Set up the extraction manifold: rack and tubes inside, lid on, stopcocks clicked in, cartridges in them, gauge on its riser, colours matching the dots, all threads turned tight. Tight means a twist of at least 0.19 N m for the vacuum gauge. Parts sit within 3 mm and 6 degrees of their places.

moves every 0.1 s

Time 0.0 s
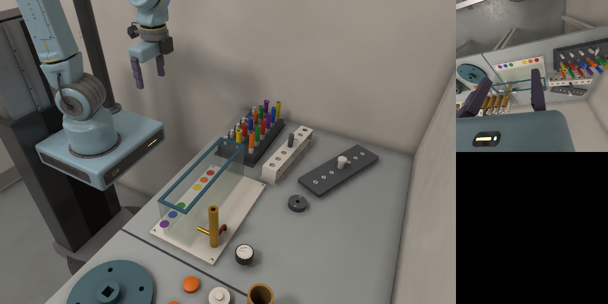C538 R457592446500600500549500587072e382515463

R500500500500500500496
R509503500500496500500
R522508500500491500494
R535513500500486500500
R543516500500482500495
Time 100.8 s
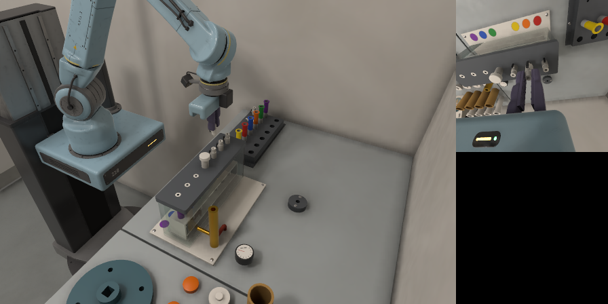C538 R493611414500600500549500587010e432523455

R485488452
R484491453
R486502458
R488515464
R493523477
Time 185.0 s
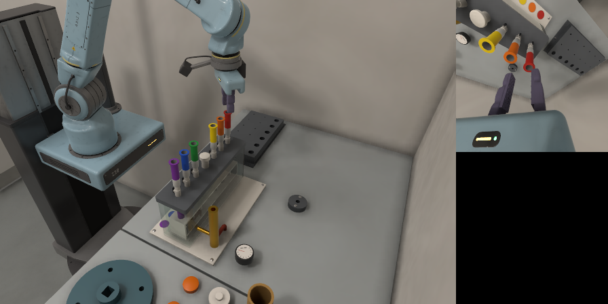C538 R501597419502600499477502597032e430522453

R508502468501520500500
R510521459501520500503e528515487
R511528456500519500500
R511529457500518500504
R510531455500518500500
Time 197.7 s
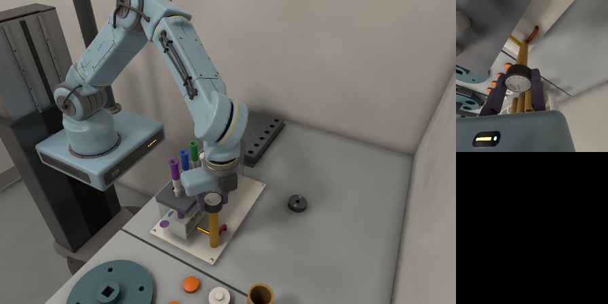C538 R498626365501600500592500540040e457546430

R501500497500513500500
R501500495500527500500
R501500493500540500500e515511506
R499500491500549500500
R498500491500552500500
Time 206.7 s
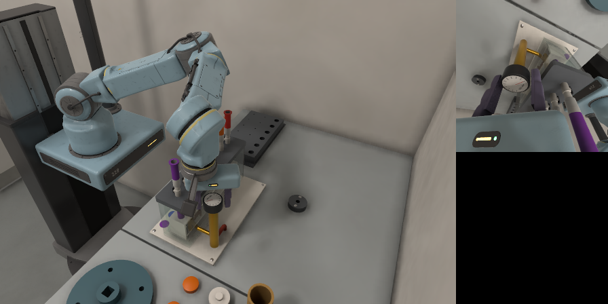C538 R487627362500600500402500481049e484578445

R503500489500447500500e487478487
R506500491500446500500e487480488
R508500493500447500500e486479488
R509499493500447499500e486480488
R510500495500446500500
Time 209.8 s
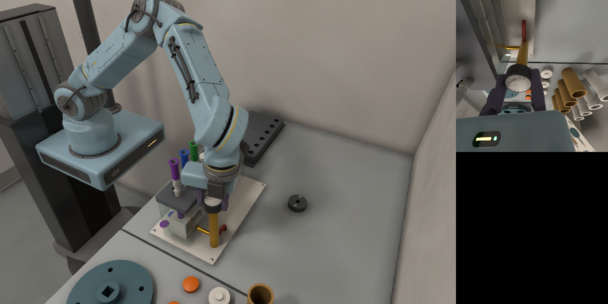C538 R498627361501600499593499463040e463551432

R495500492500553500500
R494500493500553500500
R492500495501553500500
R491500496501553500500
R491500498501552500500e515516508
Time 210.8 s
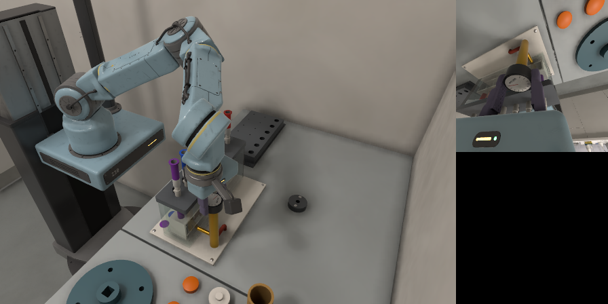C538 R490627360500600499426500433040e479568441

R494500507501552500500e514524510
R496500508501552500500
R498500509500553500500
R499500509500553500500
R500500507500542500500
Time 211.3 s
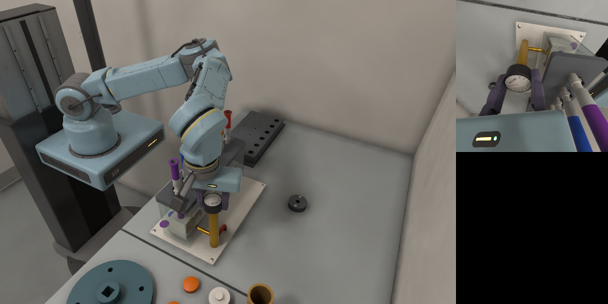C538 R489627364500600500403500525040e486582446

R500500503500520500500
hold
hold
R499500500500500500510
R499500500500500500508
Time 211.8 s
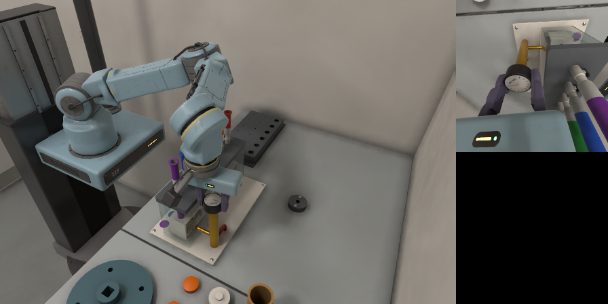C538 R488627365500600500406500534045e487584446

hold
hold
R500500500500498500500
R498500498500489500500
R496500496500478500500
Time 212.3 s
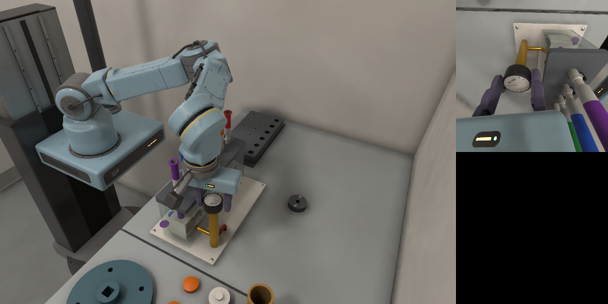C538 R488627364500600500403500523048e487583446

R497500493500464500500
R500500491500452500500
R503500490500447500500
R505500490500446500500e487479488
R506499491500446500500e487481487
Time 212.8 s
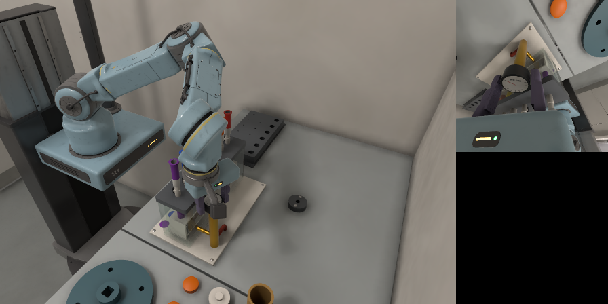C538 R489627359500600500423500436048e480571441

R508500492500446499500e486480488
R509500494500446499500e486481488
R511500497500447500500
R511499500500446500500
R511499501500446500500
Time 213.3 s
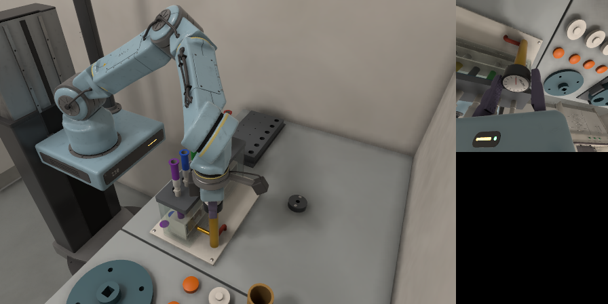C538 R494627357500600500506500400048e473561435

R510500503500447500500
R510500505500447500500
R508499507500446500500
R507500509500446500500e489488497
R505500510500446500500
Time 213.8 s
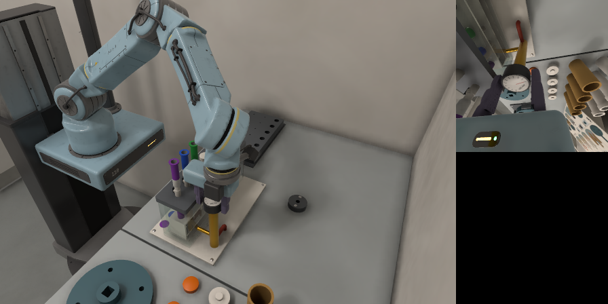C538 R499627361500600500593500463048e465553432

R502500511500447500500
R498500510500447500500
R496500509500450500487
R497499506500468500500
R498499502
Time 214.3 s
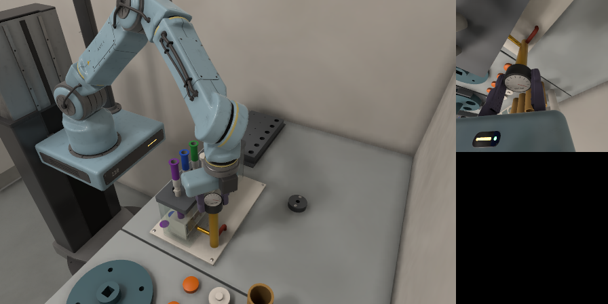C538 R498627365501600500592500540041e457546429

R499500500
hold
hold
R500500500500500500490
hold
hold
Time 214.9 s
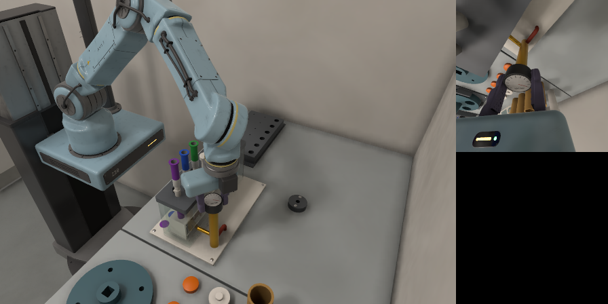C538 R498627365501600500592500540040e457546429

hold
R500500500500503500500
R500500498500514500500
R501500496500527500500
R500500493500541501500
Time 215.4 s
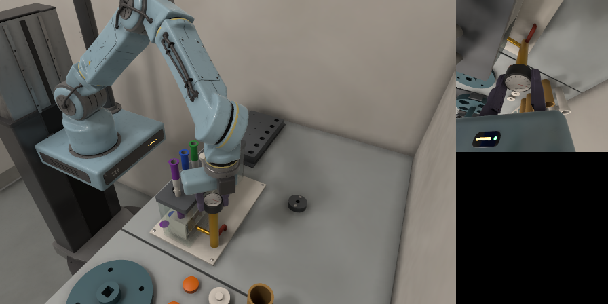C538 R498627364501600500598499520040e459547430

R499500491500550500500e517515506
R497500491500553500500
R496500492500554500500
R494500493500554500500
R493500494500554500500
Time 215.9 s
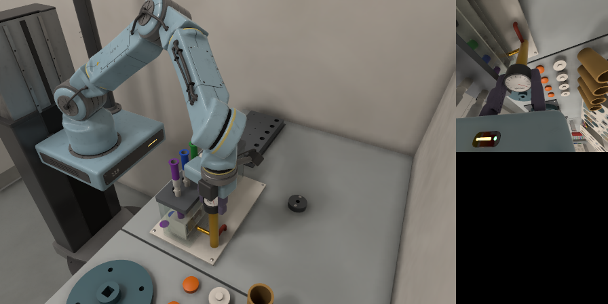C538 R497627359501600499570499428040e467555433

R491500495501554500500
R491500497501554500500e515517508
R490500499500554501500
R490500501500554501500
R491500503501554500500
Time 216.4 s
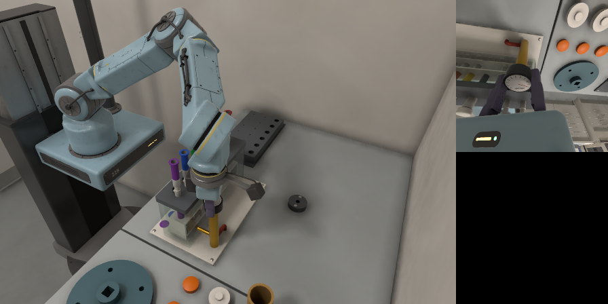C538 R492627358500600499474499403040e475564438

R491500504501554500500
R492500506501554500500
R494500507500553500500
R496500508500554500500e515526511
R497500509500554500500e515529510
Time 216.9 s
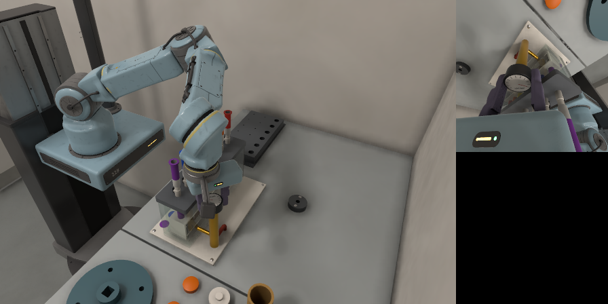C538 R489627362500600499404500472040e483575444

R499500509500554500500
R501500509500551500500
R501500506500534500490
R500501502500514500490
R500501499500504500490
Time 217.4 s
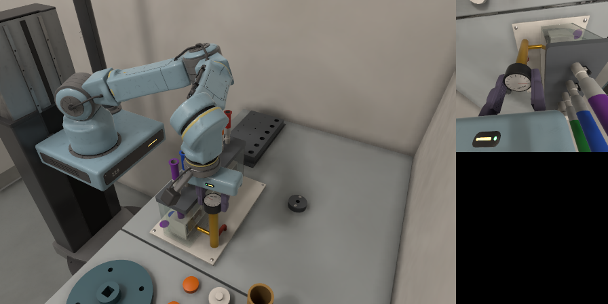C538 R489627365500600499408501539040e487585447

hold
hold
hold
R499501499500502500510
R499501499500502500508
hold
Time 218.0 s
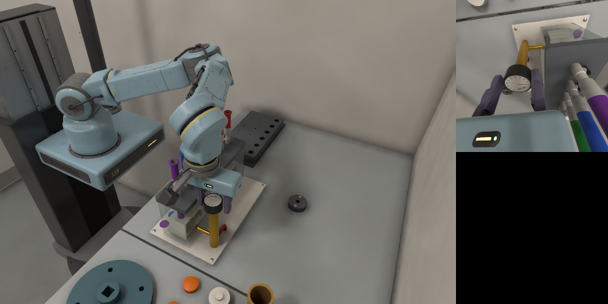C538 R489627365501600499408501540048e487585447

hold
R500497501
R498490501
R498479501
R499465500
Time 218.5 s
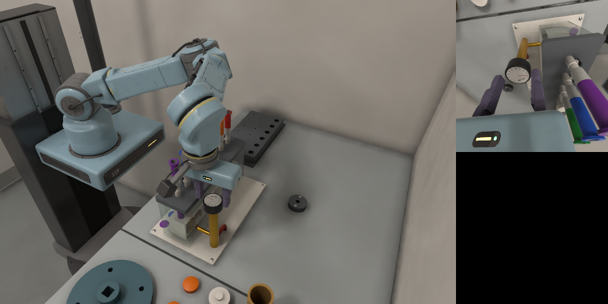C538 R488620365500600499409501540048e486582447

R501454499500500500508e490476494
R504449497e490481489
R510450495500500500514e487479485
R515451492e483475479
R517458491501500500509e482478476
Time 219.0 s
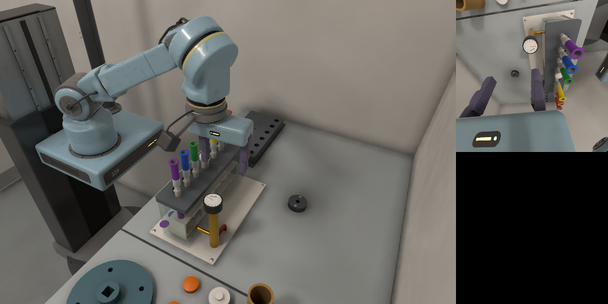C538 R493593363500600499409501540066e479569441

R516469491
R511481494
R504492497
hold
hold
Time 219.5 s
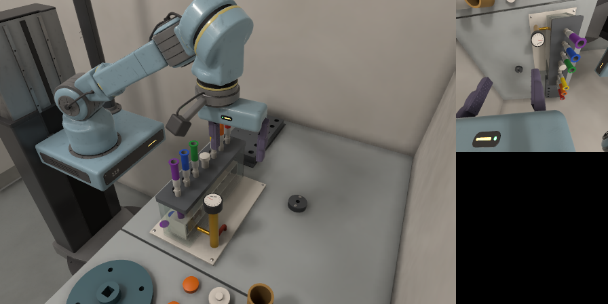C538 R497586360500600500409500540072e474565433

R500500500
hold
hold
hold
hold
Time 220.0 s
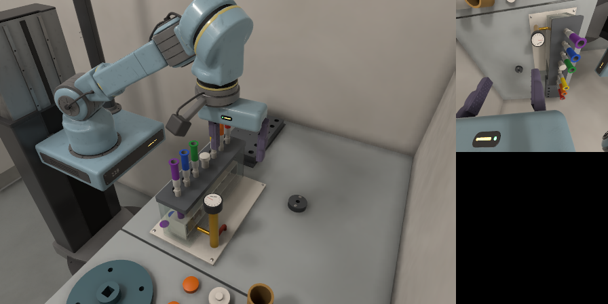C538 R497586360500600500409500540072e474565433

done
